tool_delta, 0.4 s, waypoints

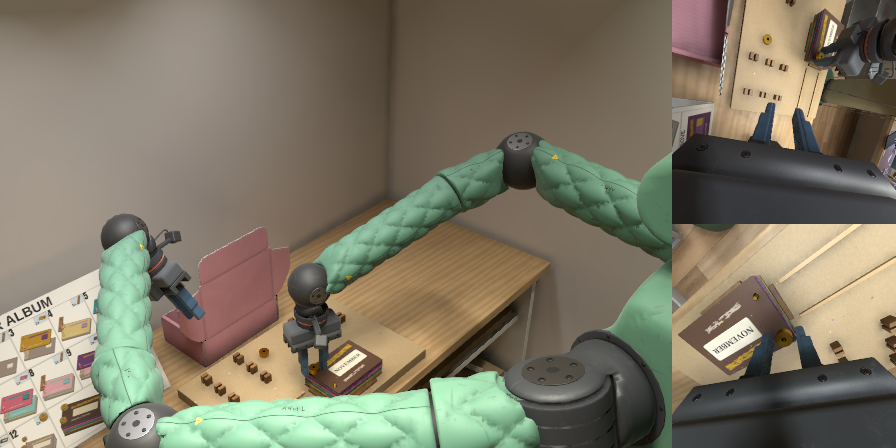R -65 1039 1183, 0 100 0, -89 0 -46, 32. L -303 894 1185, 53 85 -2, 66 -42 -62, 26. Camera 1942, -1 51 86, 100 2 0

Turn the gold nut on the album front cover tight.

R499501500500500401500 L500500500
